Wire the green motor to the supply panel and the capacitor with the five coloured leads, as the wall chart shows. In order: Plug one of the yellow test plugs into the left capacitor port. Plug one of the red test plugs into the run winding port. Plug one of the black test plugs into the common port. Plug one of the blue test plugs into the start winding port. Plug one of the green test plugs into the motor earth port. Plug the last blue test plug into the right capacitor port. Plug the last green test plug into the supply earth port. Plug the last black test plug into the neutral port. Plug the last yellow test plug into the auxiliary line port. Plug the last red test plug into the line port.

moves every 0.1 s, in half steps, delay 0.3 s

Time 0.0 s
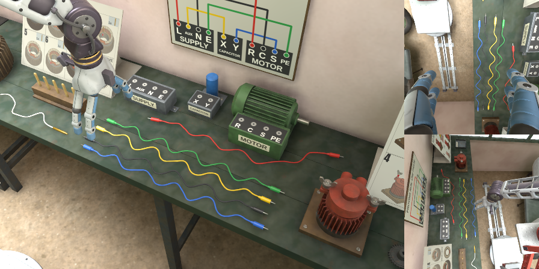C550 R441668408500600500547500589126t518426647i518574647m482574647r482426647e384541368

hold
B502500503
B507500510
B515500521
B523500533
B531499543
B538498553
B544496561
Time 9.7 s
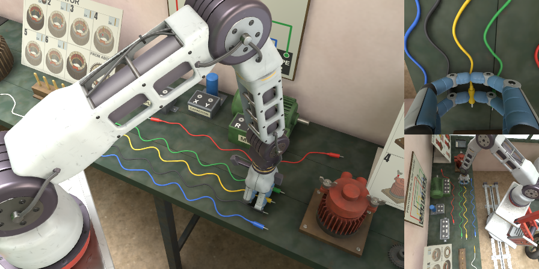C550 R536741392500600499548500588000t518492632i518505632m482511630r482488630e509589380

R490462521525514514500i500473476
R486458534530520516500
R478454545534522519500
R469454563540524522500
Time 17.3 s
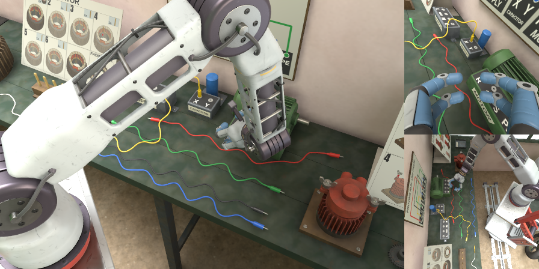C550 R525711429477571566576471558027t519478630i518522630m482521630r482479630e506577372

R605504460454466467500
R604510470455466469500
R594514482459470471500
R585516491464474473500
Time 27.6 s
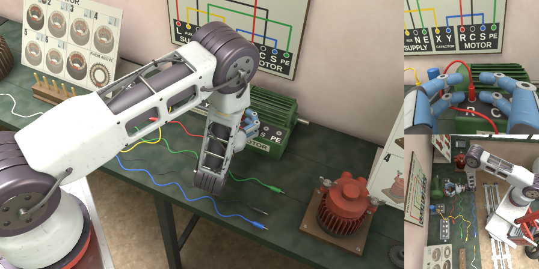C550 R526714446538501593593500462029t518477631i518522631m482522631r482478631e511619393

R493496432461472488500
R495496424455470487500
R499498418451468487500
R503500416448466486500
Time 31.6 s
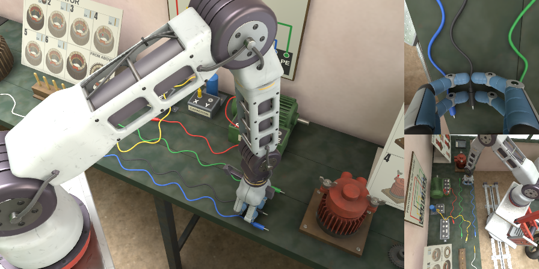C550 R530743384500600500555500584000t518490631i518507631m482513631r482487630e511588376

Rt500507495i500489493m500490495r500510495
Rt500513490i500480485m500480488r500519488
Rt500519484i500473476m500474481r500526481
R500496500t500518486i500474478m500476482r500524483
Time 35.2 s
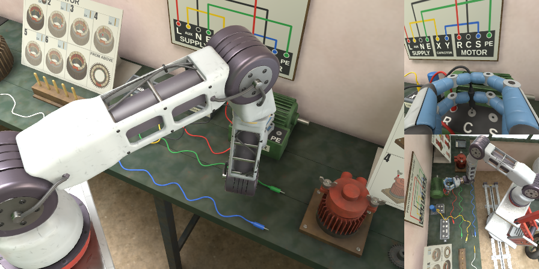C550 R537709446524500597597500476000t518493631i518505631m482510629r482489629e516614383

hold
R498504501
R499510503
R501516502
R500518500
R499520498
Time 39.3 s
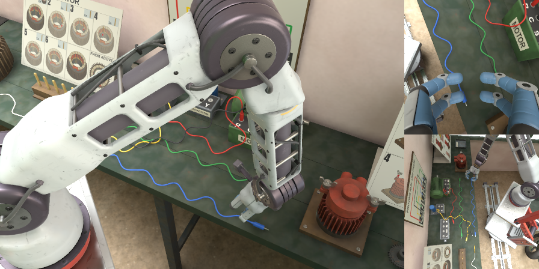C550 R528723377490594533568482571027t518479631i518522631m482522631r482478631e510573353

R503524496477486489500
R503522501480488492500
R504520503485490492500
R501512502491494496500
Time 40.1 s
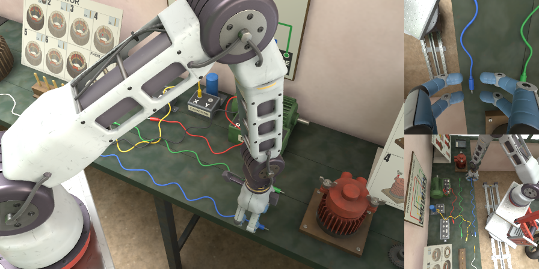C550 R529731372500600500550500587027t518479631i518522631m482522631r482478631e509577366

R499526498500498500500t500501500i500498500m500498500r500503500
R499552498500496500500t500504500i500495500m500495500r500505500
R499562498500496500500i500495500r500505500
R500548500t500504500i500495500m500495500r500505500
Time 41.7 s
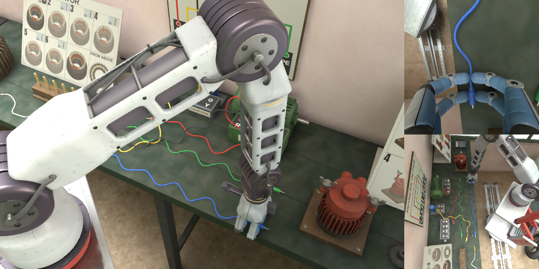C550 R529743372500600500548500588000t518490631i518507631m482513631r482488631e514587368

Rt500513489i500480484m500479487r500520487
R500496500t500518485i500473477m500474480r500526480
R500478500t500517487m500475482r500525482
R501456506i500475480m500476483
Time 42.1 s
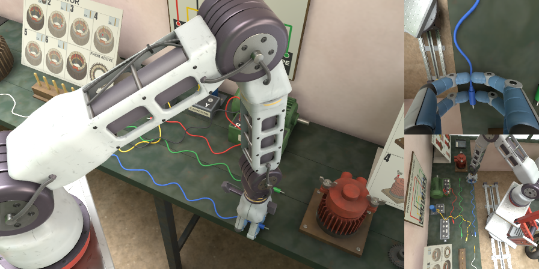C550 R529743372500600500548500588000t518492631i518506631m482512630r482489630e514587367

R502436517
R505428531
R507426546503502501500
R508438547509508504500
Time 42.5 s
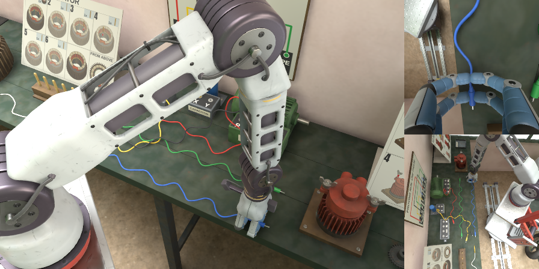C550 R530737373500600500548500588000t518493630i518505630m482510629r482490629e510580367

R505456540518512509500
R505470533527518513500
R509472540535522516500
R511470548540526518500
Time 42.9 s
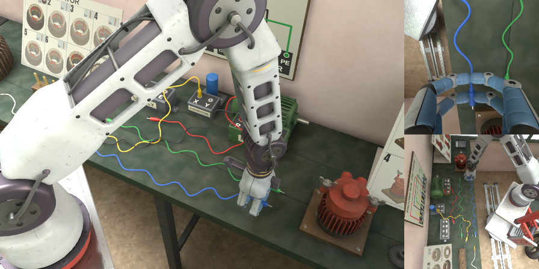C550 R531723382499600504550497586000t518493630i518505630m482510629r482490629e503571368

R513470556546530520500
R514470560549532522500
R516474563549532522500
R517478565549532522500
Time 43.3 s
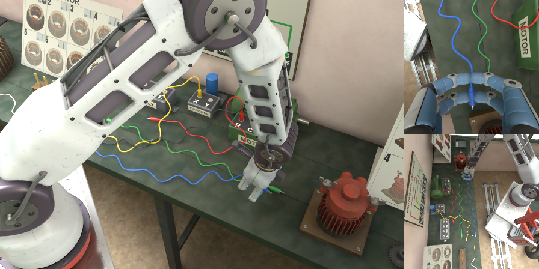C550 R532717391491595528565484575000t518493630i518505630m482510629r482490629e505570362

R515482566551532521500
R517486565551532521500
R516490563551534521500
R516492563549534522500
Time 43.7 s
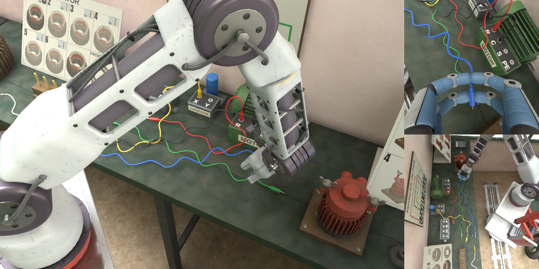C550 R535711405488579560582474551000t518493630i518505630m482510629r482490629e510575359

R515496562549532522500
R514498563549532522500
R512502559550532524500
R512504555549532522500
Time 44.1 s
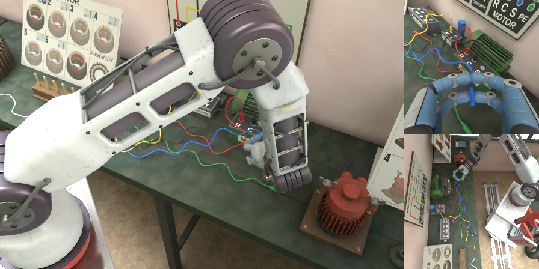C550 R539708419495552585594474521000t518494629i518505630m482510629r482490629e516587360

R510508546546530520500i500474479
R507508541540528518500
R508508534537524515500
R506508530529518512500
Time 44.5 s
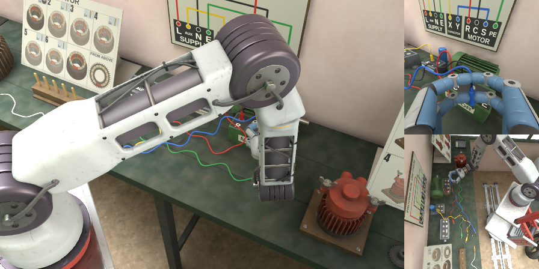C550 R542707431509522597599486493000t518494629i518504630m482510629r482490629e520603367

R508510534517510507500
R506508535
R503506523
R501502506500502500500
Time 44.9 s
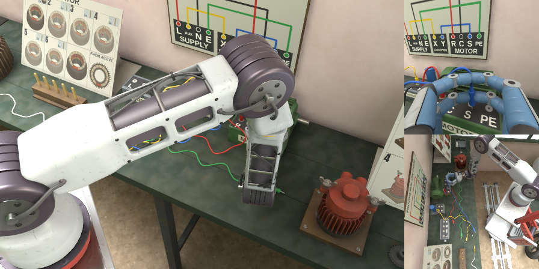C550 R545708438523501597597499477000t518494629i518504630m482510629r482490629e520614374

hold
hold
hold
hold
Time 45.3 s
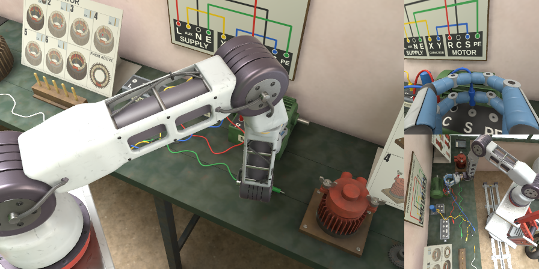C550 R546709442524500597597500476000t518494629i518504630m482510629r482490629e519615377

hold
R499506503
R499512503
R499516503
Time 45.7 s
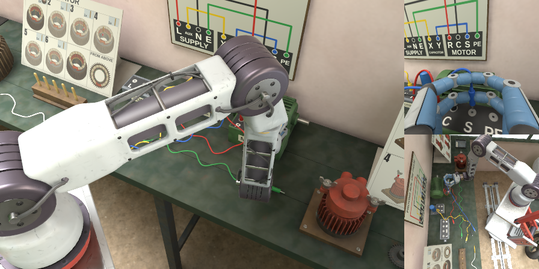C550 R545709442524500597597500476000t518494629i518504630m482510629r482490629e519615377

R500518500
R500520500
R500520500
R500522500
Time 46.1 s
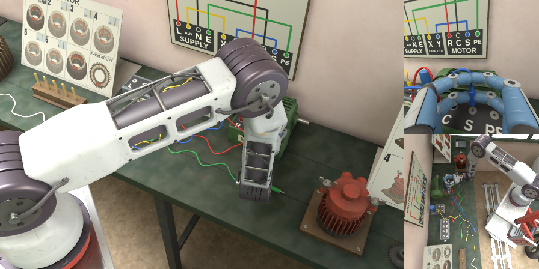C550 R545711442524500597597500476000t518494629i518504630m482510629r482490629e519618377

R500522500
R499520498
hold
hold
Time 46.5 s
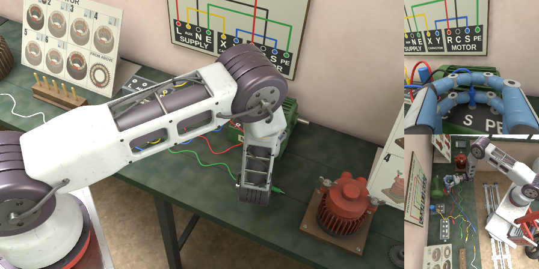C550 R545714442524500597597499476000t518494629i518504630m482510629r482490629e519621377

hold
hold
hold
hold
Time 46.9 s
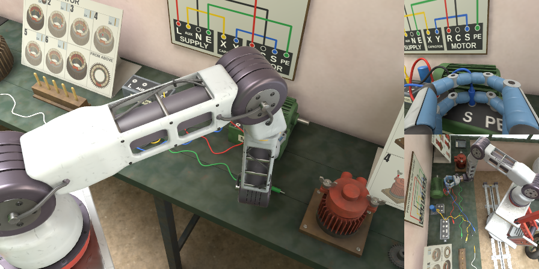C550 R545715442524500597597500476000t518494629i518504630m482510629r482490629e519621377

hold
hold
hold
hold
R498506501t500514489i500476480m500477484r500524483
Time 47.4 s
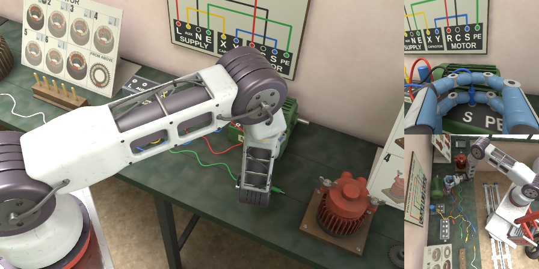C550 R545715442524500597597500476000t518494629i518504630m482510629r482490629e519621377

R498502501t500507494i500486488m500485490r500516490
Rt500494500i500504497m500500498r500500498
R499502498t500485503i500516500m500510501r500490501
R495500482t500484503i500519501m500511502r500488501
R492496462t500487502i500517501m500511502r500487502
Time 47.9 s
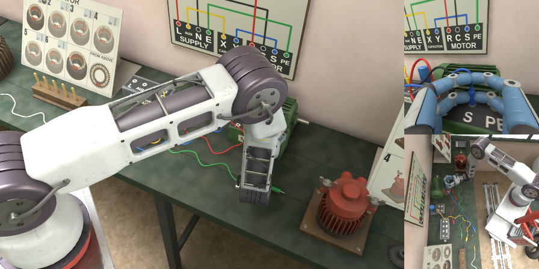C550 R545715442524500597597500476000t518493628i518504629m482511629r482489629e519621377

R491492451494494496500t500496500i500507501m500505501r500494501
R491494451485488492500i500501500m500501500r500499500
R494494452474482488500
R494494452468478485500t500501500
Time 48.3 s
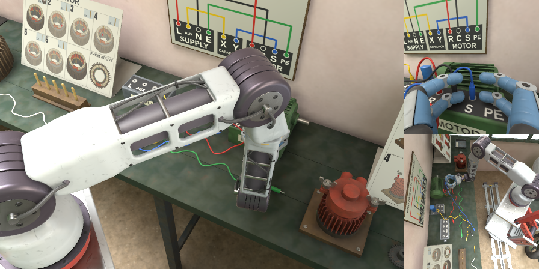C550 R544714436523502597597499477030t518477631i518523630m482522631r482477631e521619373

R494494447462472481500r500501500
R493496445457470481500
R495498445454468480500
R496500448453468479500
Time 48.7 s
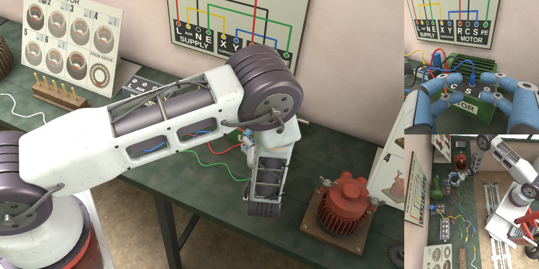C550 R542714426510521597599485493028t518478631i518522630m482522630r482478630e523607362

R502504450453466477500
R502506454453466477500
R503508458453466477500
R502510463452468480500
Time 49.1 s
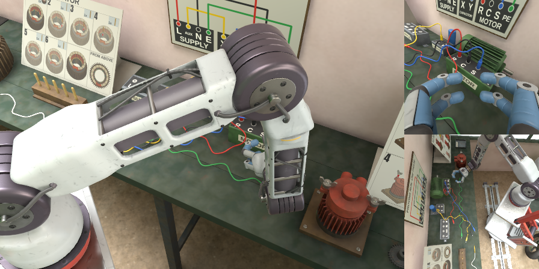C550 R540715415495550587594473521027t518478631i518522630m482522630r482478630e519592356

R504514469452468480500
R504518473451468478500
R506522477453468477500
R504524482453468479500
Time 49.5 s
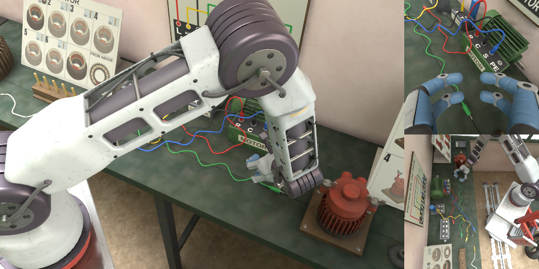C550 R540718406487576564582472551027t518478631i518522630m482522630r482478630e514582358

R506528486453468479500
R507528492453468479500
R505530497456472480500
R505530502462476481500
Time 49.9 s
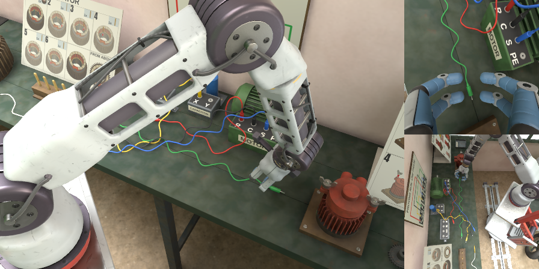C550 R542723400489594533564481575027t518478631i518522630m482522630r482478630e510579366

R503530505470480484500
R504528507477484489500
R503520505486492494500
hold
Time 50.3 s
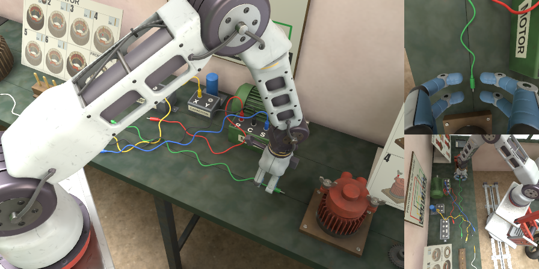C550 R543729399498600506547496588027t518478631i518522630m482522630r482478630e507582377

hold
hold
hold
R498526501500504500500t500503500i500497500m500497500r500503500
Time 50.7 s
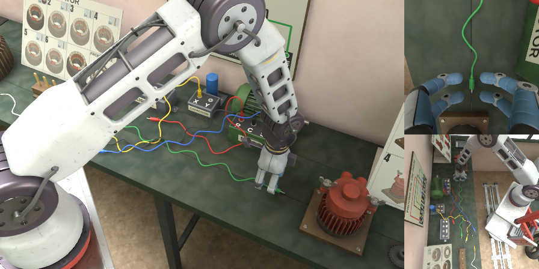C550 R544731400500600500544500590027t518478631i518522630m482522630r482478630e506584380

R496552502500508500500t500505500i500495500m500495500r500505500
R496560502
R500546500500504500500t500503500i500495500m500495500r500505500
R500528500t500503500i500495500m500495500r500505500
Ri500495500m500495500r500505500
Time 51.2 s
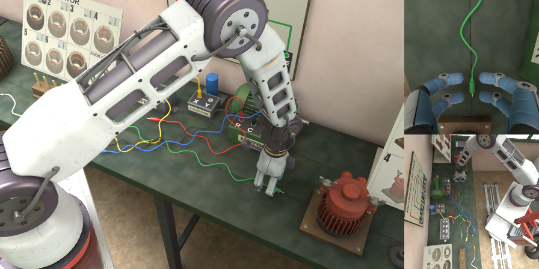C550 R543738400500600500547500588021t518482631i518519630m482519630r482482630e509591382

Rt500503500i500495500m500495500r500505500
Rt500503500i500495500m500495500r500505500
Rt500504500i500495500m500501500r500499500
Rt500504500i500495500m500501500r500499500
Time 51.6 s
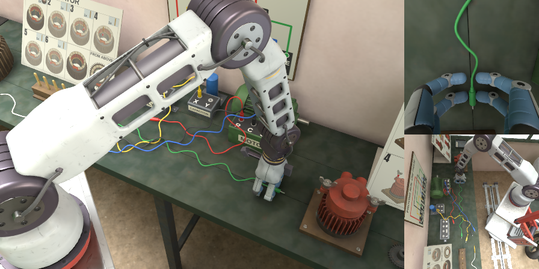C550 R543743400500600500548500588012t518485631i518513630m482513630r482487630e510594383

Rt500504500i500495500
Rt500504500i500495500
Rt500504500i500495500
Rt500505500i500494500
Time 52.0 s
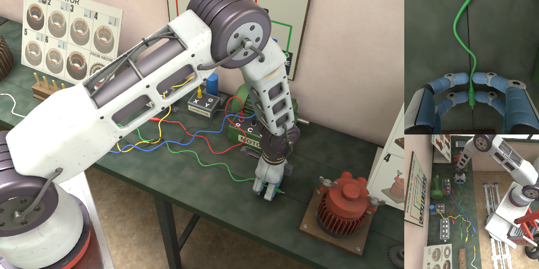C550 R543743400500600500548500588002t518490631i518508631m482513631r482487631e510593383

Rt500500499i500498499m500499500r500501500
Rt500507494i500489492m500489494r500511494
Rt500514489i500479484m500479487r500521487
Rt500519486i500474478m500474481r500526481
